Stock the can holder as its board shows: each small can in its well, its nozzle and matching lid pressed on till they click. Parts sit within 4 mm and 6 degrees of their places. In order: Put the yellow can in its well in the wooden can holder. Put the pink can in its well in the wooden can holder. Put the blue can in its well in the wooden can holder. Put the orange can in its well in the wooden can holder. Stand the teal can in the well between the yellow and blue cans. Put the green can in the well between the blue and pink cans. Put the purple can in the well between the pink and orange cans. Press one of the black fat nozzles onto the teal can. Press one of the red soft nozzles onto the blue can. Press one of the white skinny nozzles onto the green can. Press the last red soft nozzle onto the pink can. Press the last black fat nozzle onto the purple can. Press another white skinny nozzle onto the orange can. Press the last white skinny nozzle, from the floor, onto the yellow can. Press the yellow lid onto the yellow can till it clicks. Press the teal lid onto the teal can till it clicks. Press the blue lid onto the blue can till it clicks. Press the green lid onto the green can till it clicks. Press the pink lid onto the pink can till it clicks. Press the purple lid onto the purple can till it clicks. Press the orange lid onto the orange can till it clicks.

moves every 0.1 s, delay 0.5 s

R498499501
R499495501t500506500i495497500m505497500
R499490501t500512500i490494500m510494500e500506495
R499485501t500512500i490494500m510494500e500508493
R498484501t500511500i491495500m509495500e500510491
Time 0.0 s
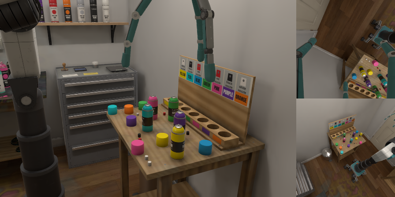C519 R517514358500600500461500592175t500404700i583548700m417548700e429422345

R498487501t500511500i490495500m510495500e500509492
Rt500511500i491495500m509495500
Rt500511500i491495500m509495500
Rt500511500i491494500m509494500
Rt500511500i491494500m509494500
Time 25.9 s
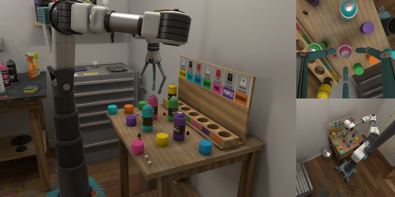C519 R508583536500600500420500560064t500462699i534519700m467519699e521502446

R499519500
R499510500
hold
hold
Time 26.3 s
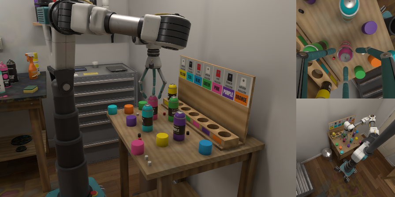C519 R508591536500600500420500560064t500462699i534519700m467519699e521506446

hold
hold
Rt500505500i495497500m504497500
hold
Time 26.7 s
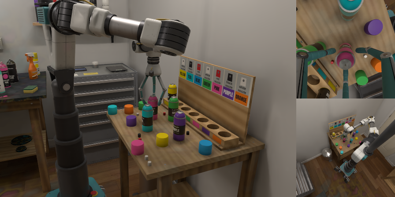C519 R509599536500600500420500560064t500462699i534519700m467519699e521510447

Rt500505500i495497500m504497500
Rt500505500i495497500m504498500
Rt500505500i495497500m505498500
Rt500500501i495497500m505498500
Rt500504499i494497498m505497499
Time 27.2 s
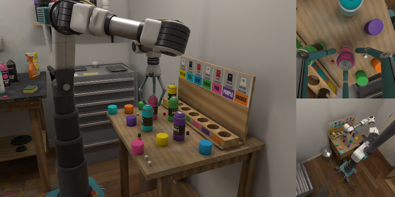C519 R509599536500600500420500560058t500465699i531518700m469518700e521510447

Rt500512497i484491495m515491496
Rt500521494i475486491m524486492
Rt500521493i473485490m527484490
Rt500520494
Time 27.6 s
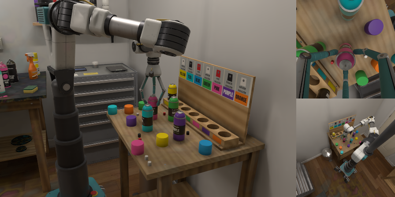C519 R509599536500600500420500560049t500469700i527515700m473516700e521510447

Ri474484491
hold
hold
R498486500
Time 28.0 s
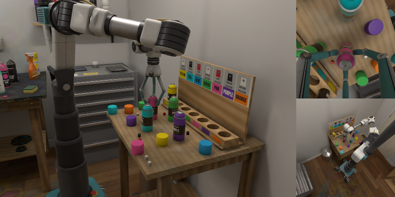C519 R509599536500600500420500560046t500471699i525515699m474515700e521510447

R498472501
R499453501
R498439500e501470495
R498429500
R500426499
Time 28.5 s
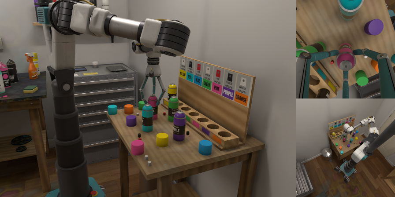C519 R509599536500600500420500560046t500472698i525515699m474515699e521510447

R509428495
R522436489
R539455482
R552475476
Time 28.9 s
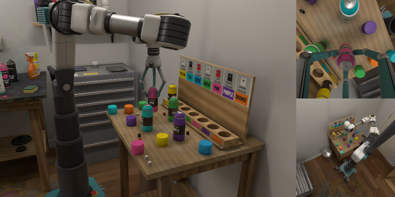C519 R509585536500600500420500560046t500472698i525515699m474515699e521505446

R561491472e486499472
R566500469e487500476
R567504469
R567505468
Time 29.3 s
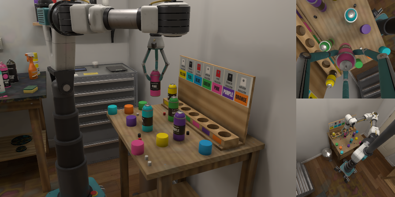C519 R513564534500600500420500560046t500472698i525515699m474516699e521495444

R566505468
R566506469
R563513471
R557523473
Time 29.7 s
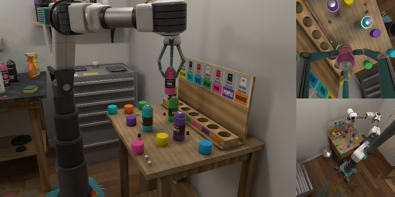C519 R532561525499600500420499560046t500472698i525515699m474515699e517493436

R543536480
R528545486e501511502
R513545493e501509502
R504537497
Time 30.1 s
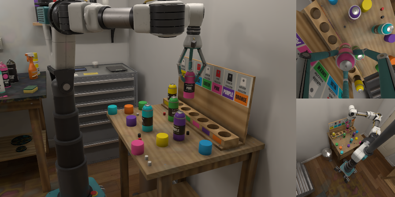C519 R554563516499600500420499560046t500472698i525515699m474515699e515494433

R500523500i473485491m527483490
hold
hold
hold
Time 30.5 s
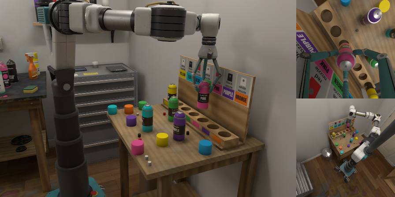C519 R568575509499600500420499560046t500472698i525515699m474515699e515497434

hold
R498498500
R498499500
R498503500
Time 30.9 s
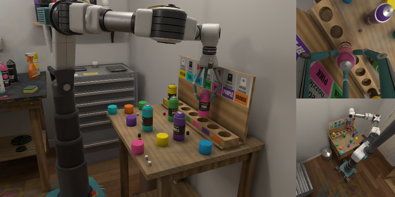C519 R569583509500600500420500560046t500472698i524515699m474515699e516499434

R497508500
R498513500t500518496
R498515500
R498518500
R498521500
R498522500
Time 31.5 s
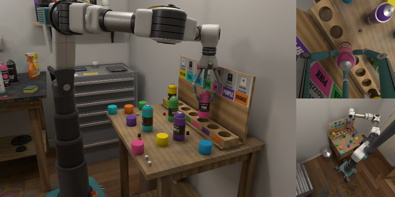C519 R569584509500600500420500560046t500472698i524515699m474515699e516499434

R498520500
R499514501500500499500
R498507501
hold
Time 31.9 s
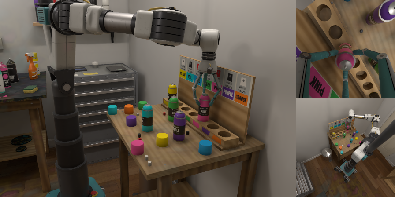C519 R569590509500600500420500560046t500471699i524514699m473515699e516501434

Rt500519495i475485491
R498499500
hold
Rt500515497i481489494m521488493
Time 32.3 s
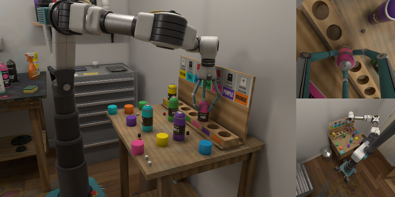C519 R569596509500600500420500560046t500471699i524514699m473515699e516503435

Rt500505499i493496498m507496498
Rt500499500i500501500m499500500
Rt500499500i501501500m499500500
Rt500499500i501501500m499501500
Rt500498500i502501500m499501500
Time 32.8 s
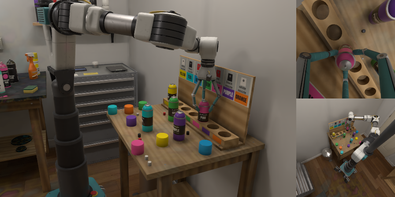C519 R569596509500600500420500560046t500471699i525514699m474515699e516504435

Rt500495500i506503500m496503500
Rt500493500i507504500m495503500
Rt500496500i505503500
Ri502501500
Rm500501500
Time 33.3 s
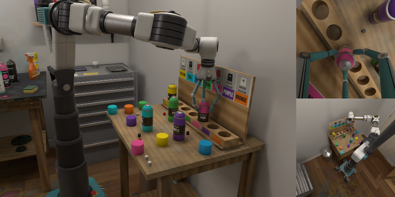C519 R569597509500600500420500560051t500468699i526515699m471516699e516504435

hold
hold
R499487500
R499474500
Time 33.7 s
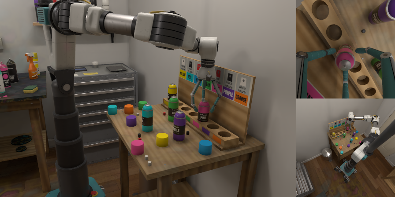C519 R569597509500600500420500560064t500462699i533519699m467519699e516504435

R499456501
R498442501
R498433500
R498428500e500480498
R498426500e501479500
R497427502500502501500e501480502
R495436504500511501500e502483504
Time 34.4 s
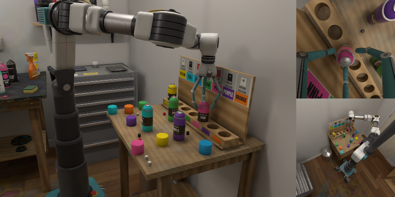C519 R569591509501600500420500560064t500462699i533519699m467519699e516502434

R492448507500522501500e503485506
R491463509500535501500
R491473509501546501500
R491481510501553501500
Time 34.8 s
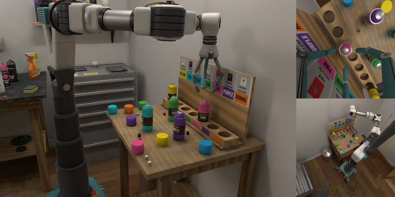C519 R569569509501600500420500560064t500462699i533519699m467519699e515496433

R490485510501556502500
R489488511501557502500
R488490513502558502500e501496502
R488491514501558502500e500495501
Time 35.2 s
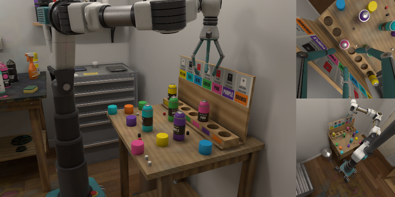C519 R567552510500600500433500574064t500462699i533519699m467519699e516491434

R487492515501558503500e500495501
R487493515501558503500
R487494514501558504500
R488494513501558504500
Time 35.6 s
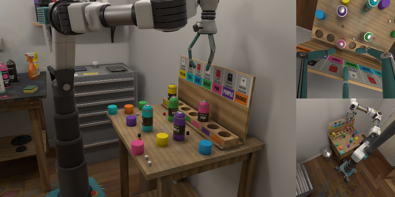C519 R565547513499600502485498599064t500462699i533519699m467519699e517490436

R488494513501558504500
R488495513500558504500e501498502
R488495514500558504500e500496501
R488495514500557505500e500495501
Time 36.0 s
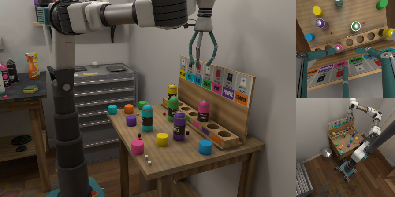C519 R561544518498600504547497588064t500462699i533519699m467519699e517488437

R487495513500557505500
R488495513500556505500
R489495512500553505500
R490496510500544504500
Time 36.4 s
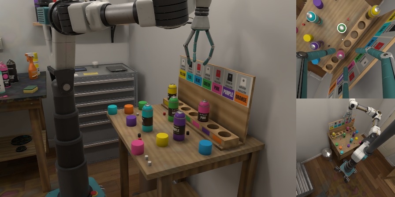C519 R558543522497600506590500544064t500462699i533519699m467519699e518488438

R492496507500534503500
R494497505500521502500
hold
hold
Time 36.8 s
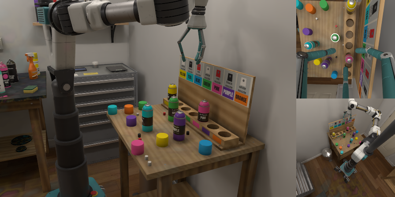C519 R554542526496600508598505483064t500462699i533519699m467519699e518486439

hold
hold
hold
Rt500506502i498499501m501499502
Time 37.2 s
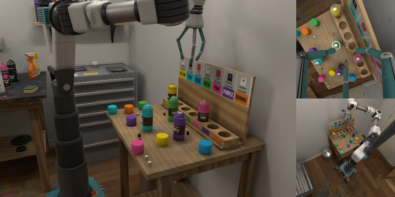C519 R552541529496599509583508445064t500462699i533519699m467519699e518486440

Rt500529506i492498507m506496507
Rt500562501i477491512m521487511
Rt500586485i468488510m529482510
Rt500581470i472489504m526484505
hold
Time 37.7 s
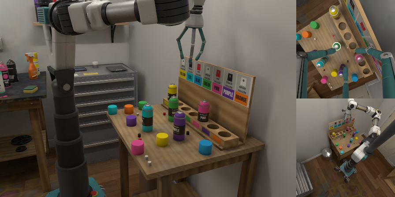C519 R552541530496599510581509442064t500462699i533519699m467519699e518486440

Ri496499500m503498500
Rt500506494i498499500m505499499
Rt500503497i498498500
R501497505
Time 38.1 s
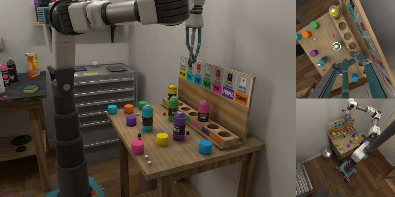C519 R552541530496599509581509442034t500544695i508510713m489506713e518486440

R507495513i496497499
R515493527i496497499e511492527
R524492542i496497499
R530492553
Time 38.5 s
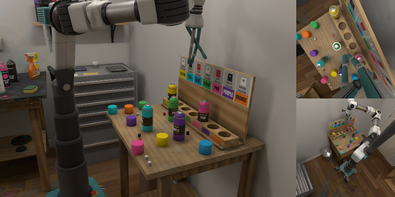C519 R552541530496599509581509442048t500579673i501509713m497499713e518486440

R534493559
R538495554
R543499543
R543503530
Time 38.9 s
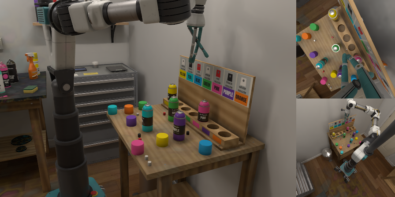C519 R555540534496599510581509442048t500579673i499509713m499497712e520485444

R538504520
R527503512
R514501507
R505500503
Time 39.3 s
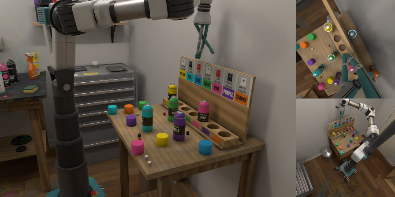C519 R566538552495599509581509442048t500579673i498508713m499497712e526482463

hold
hold
hold
hold
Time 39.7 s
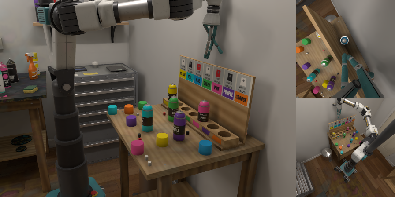C519 R578540558495599509581509442048t500579673i498508713m499497712e528482477

R498510500e500503498
R498522500e501507498
R497537500
R498547500
R498555500
R498559500
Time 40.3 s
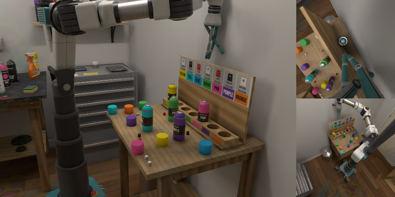C519 R579540559496599509581509442048t500579673i498508713m499497712e528483479

R498561500
R498559500e500525499
R498550500
R498538500
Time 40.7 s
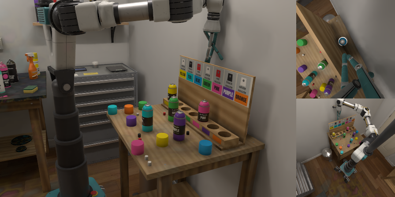C519 R579550559496599509581509442048t500579673i498508713m499497712e528486477

R498523501
hold
R498503500
hold
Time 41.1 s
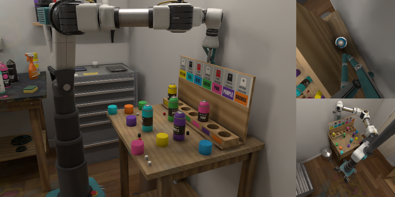C519 R579569559496599509581509442048t500579673i498508713m499497712e528495477

hold
hold
R498510500
R498522500
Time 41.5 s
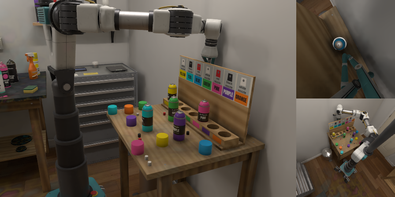C519 R579579559496599509581509442048t500579673i498508713m499497712e528499477

R498538500
R499549500
R499556500500501500500e498526510
R498558500e497526510
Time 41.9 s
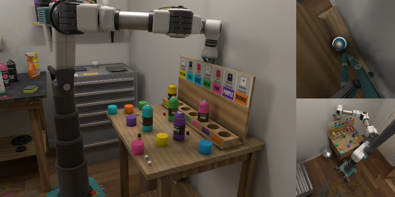C519 R579579559496599510581509442048t500579673i498508713m499497712e528499477

R498550500e497522509
R498539500
R498524500
hold
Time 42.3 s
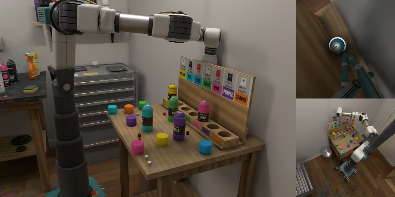C519 R579591559495599509581509442048t500579673i498508713m499497712e528503478

R498503501
hold
hold
hold
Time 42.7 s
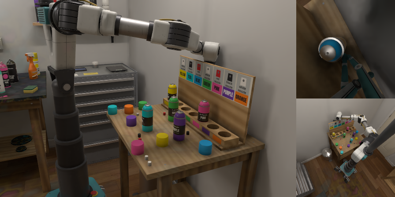C519 R579607559495599509580509441048t500579673i498508713m499497712e527510481

R495499508
R491498516
R487498527
R484498534
R482498539
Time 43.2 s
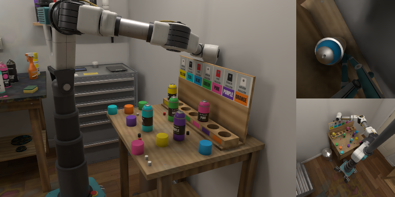C519 R579609559495599509580509441048t500579673i498508713m499497712e527512482

R482499541
R481499541e496502532
R481499541e495501532
R481498541
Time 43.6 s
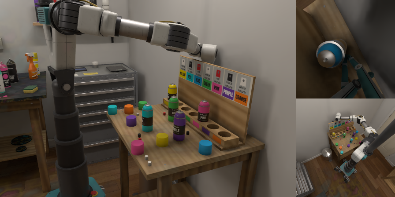C519 R577609564495599509580509441048t500579673i498509713m499497712e527512484

R482498540
R483498537
R484498533
R486498528
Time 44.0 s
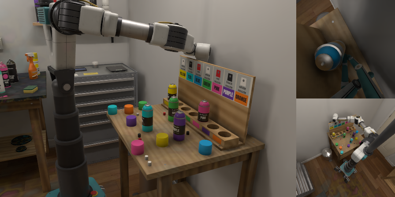C519 R572609576495599509580509441048t500579673i498509713m499498712e526514493

R488499523
R492499515
hold
hold
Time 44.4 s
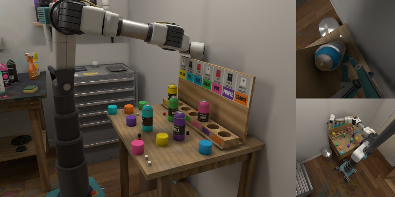C519 R567609589496599509580509441048t500579673i499510713m499498712e524514503

hold
hold
R499491498
R500481496
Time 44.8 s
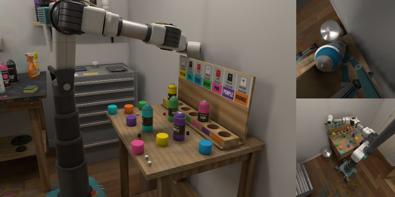C519 R564609596496599509580509441048t500579673i498510713m499499712e522515510

R500465496e506481491
R499450497e507474490
R499439498e507470491
R497434502e505470495
